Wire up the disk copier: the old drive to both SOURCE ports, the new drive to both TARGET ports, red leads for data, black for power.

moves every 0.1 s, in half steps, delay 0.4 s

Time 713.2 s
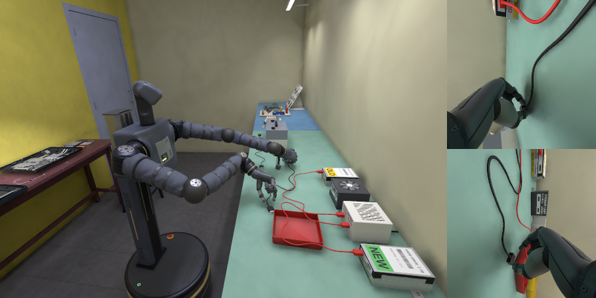C522 R541645461506569428600500508017t515524625i515569626m506544575r490540566l479539559e465612430 L590653564507570571401500510002t512466623i517443624m507455563r490457556l478458551e499609581

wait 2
R499512492502496499500
R497530484502488499500
R496540480500486500500
R497540482500488500500e481514471
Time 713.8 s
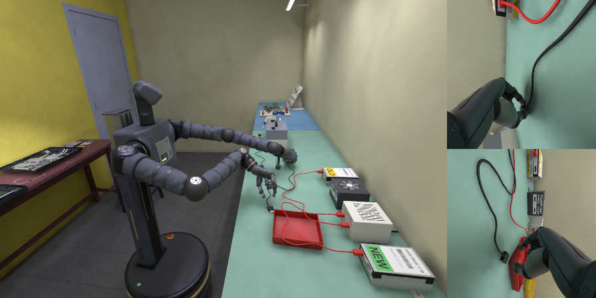C522 R541641462506569428600500508017t515524625i515569626m506544575r490540566l479539559e466610430 L590653564507570571401500510002t512466623i517443624m507455563r490457556l478458551e499609581

R498534490e488508483
R498528496
R500516500
hold
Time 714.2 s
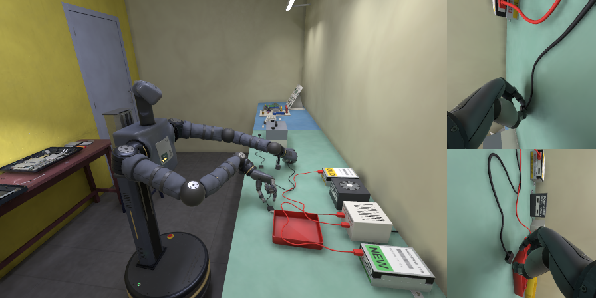C522 R541646459511569429599500515017t515524625i515569626m506544575r490540566l479539559e463613426 L590653564507570571401500510002t512466623i517443624m507455563r490457556l478458551e499609581

R500500500
Rt500504500i500496500
Rt500506500i500494500
Rt500506500i500494500
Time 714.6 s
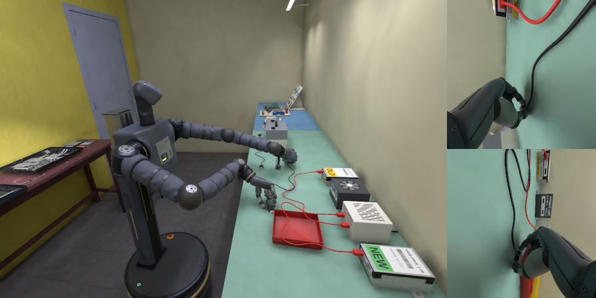C522 R540652457512569429599500517017t515524625i515569626m506544575r490540566l479539559e461615424 L590653564507570571401500510002t512466623i517443624m507455563r490457556l478458551e499609581

Rt500501499i500498499
Rt501513496i502487496m500500498r500500499
Rt503526490i505474489m500500497r500500497l500500498
Rt505538483i507464482m500500497l501500497
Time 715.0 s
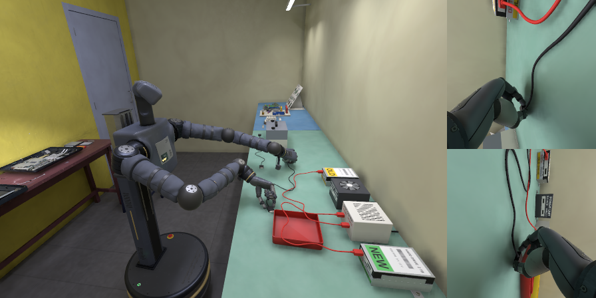C522 R540652457512569429598500517012t515528625i515566626m506543575r490540566l479539559e461615424 L590653564507570571401500510002t512466623i517443624m507455563r490457556l478458551e499609581

Rt503527486i503475486m500500497r500500497
Rt502518492i500482491m500500497r500500497l501501497
Rt502512496i501487495m500500497r500500497
Rt502505499i500494498m500500497r500500497l500500498
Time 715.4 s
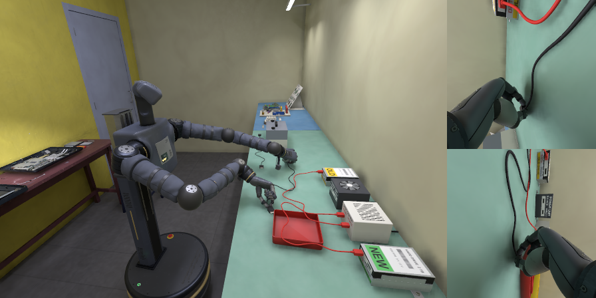C522 R541652457512569429599500517000t516540621i520552622m506544572r490540564l479539558e461615424 L590653564507570571401500510002t512466623i517443624m507455563r490457556l478458551e499609581

Rt502503500i500497499l500500498
Rt502499500i500501500m500500499r500500499l500500499
Rt501491502i499509502m500500502r500500502l500500502
Rt501484503i498516503m500501504r499501505l500499505
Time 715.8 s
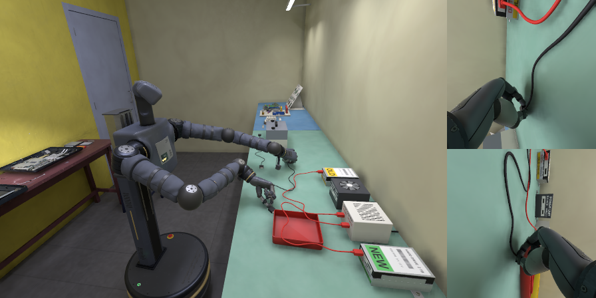C522 R540652457512569429599500517000t514542621i517551622m506544569r490540561l479540555e461615424 L590653564507570571401500510002t512466623i517443624m507455563r490457556l478458551e499609581

Rt500484503i498516503m500501504
Rm500501503r500500504l500500503
Rm500500502r500500502
Rt500499500i500501500l500500501
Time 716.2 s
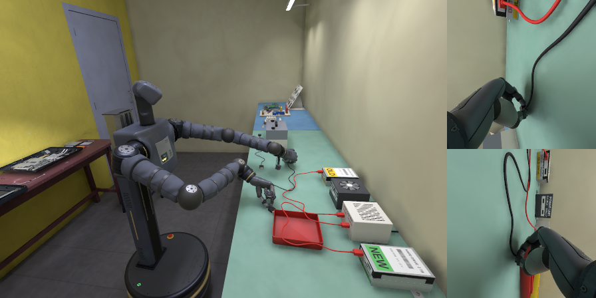C522 R540652457512569429599500517000t515538622i517556623m506544569r490540561l479539555e461615424 L590653564507570571401500510002t512466623i517443624m507455563r490457556l478458551e499609581

Rm500499501r500500501
Rm500499501
hold
R501500502m500500501
R501498502
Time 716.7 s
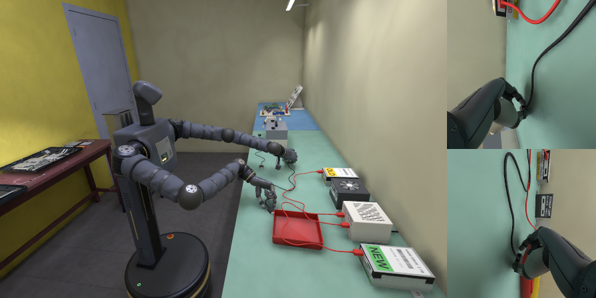C522 R540652457512569429598500517016t515525625i515569626m506544574r490540566l478539559e461615424 L590653564507570571401500510002t512466623i517443624m507455563r490457556l478458551e499609581

R499486503500498500500
R499468503
R500464500500492500500
R499472498500486500500
R498480494500482500500
R499484494500480500500
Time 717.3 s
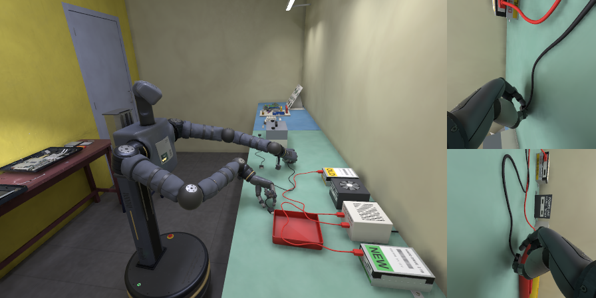C522 R540650458513569429598500518016t515525625i515569626m506544574r490540566l478539559e462615424 L590653564507570571401500510002t512466623i517443624m507455563r490457556l478458551e499609581

R499484494500478500500
R498484494500480500500
R498486494500482500500
R498492496500486500500
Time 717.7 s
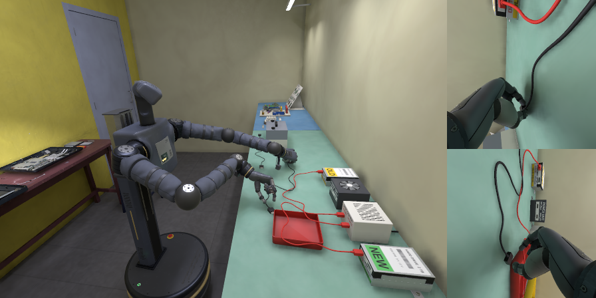C522 R541644457521569431596500529016t515525625i515569626m506544574r490540566l478539559e460612420 L590653564507570571401500510002t512466623i517443624m507455563r490457556l478458551e499609581

R501494497500492500500
hold
R500500500
hold
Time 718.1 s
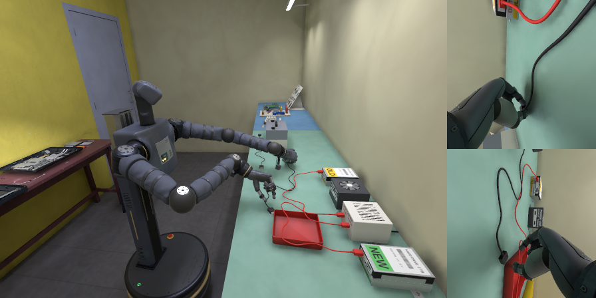C522 R541641456530569434591500542016t515525625i515569626m506544574r490540566l478539559e457610413 L590653564507570571401500510002t512466623i517443624m507455563r490457556l478458551e499609581

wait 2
L500484504
L501468513
L505468533
L509478553
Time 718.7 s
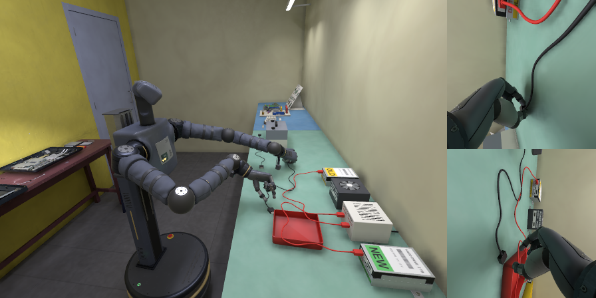C522 R541641456532569435590500544016t515525625i515569626m506544574r490540566l478539559e456610412 L590653564507570571401500510002t512466623i517443624m507455563r490457556l478458551e499609581

L510486565
L510490565e494488537
L509492557
L508492544
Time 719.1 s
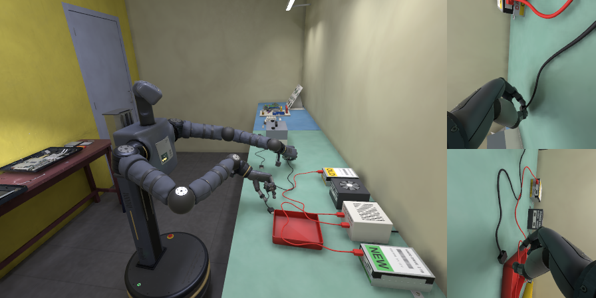C522 R541641456532569435590500544016t515525625i515569626m506544574r490540566l478539559e456610412 L590648567507569572401500510002t512466623i517443624m507455563r490457556l478458551e499607584

L504496524
hold
hold
hold
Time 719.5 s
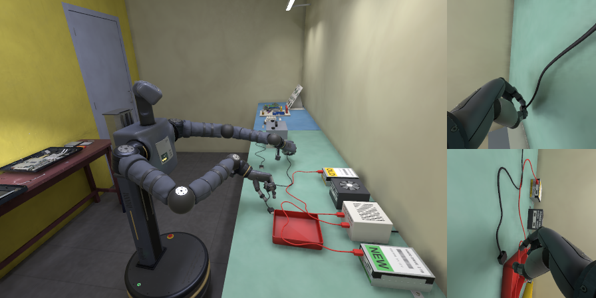C522 R541641456532569435590500544016t515525625i515569626m506544574r490540566l478539559e456610412 L593645581507570571401500510002t512466623i517443624m507455563r490457556l478458551e497605591

hold
R500486500500506500500
R502474499502516499500
R504474498502524499500
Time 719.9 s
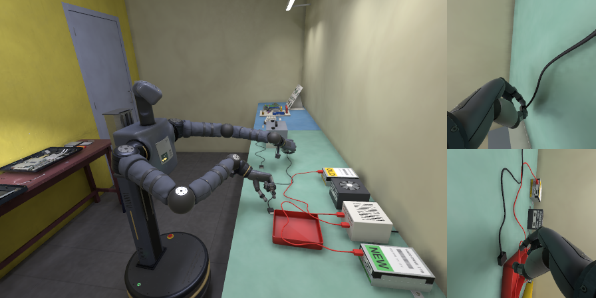C522 R541641456532569435590500544016t515525625i515569626m506544574r490540566l478539559e456610412 L593645584507570571401500510002t512466623i517443624m507455563r490457556l478458551e497605593

R503484497501530502500e525486533
R503498497498532501500
R503510497498530501500
R501522497500522500500
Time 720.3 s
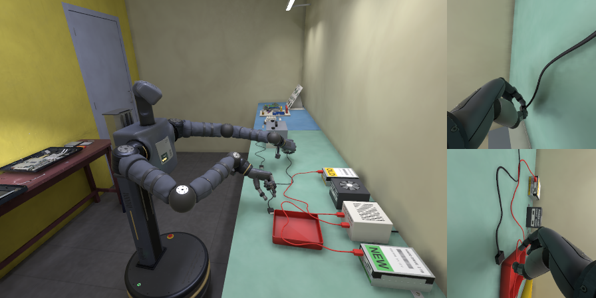C522 R541638456527570434593499537016t515525625i515569626m506544574r490540566l478539559e459608415 L593645584507570571401500510002t512466623i517443624m507455563r490457556l478458551e497605593

R501526497500516500500
R500518500
hold
R500500500
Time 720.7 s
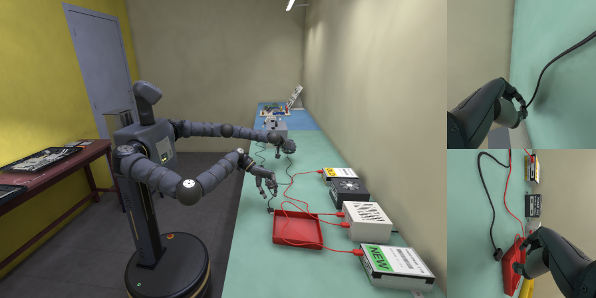C522 R541638455512570429598500518016t515525625i515569626m506544574r490540566l478539559e462608421 L593645584507570571401500510002t512466623i517443624m507455563r490457556l478458551e497605593

hold
R499502498
R500518500500502500500
R500534500500504500500
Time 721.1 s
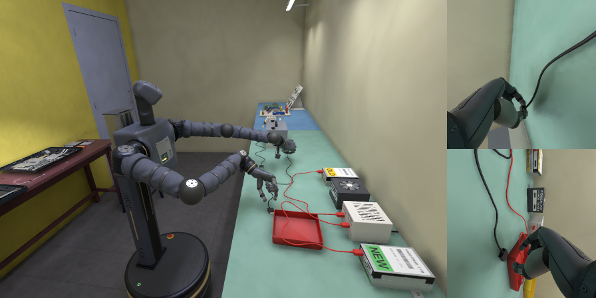C522 R541641455507570429599500511016t515525625i515569626m506544574r490540566l478539559e463609424 L593645584507570571401500510002t512466623i517443624m507455563r490457556l478458551e497605593

R500542500500504500500
R500540500
R500532500499502498500
R498524501
R500512500
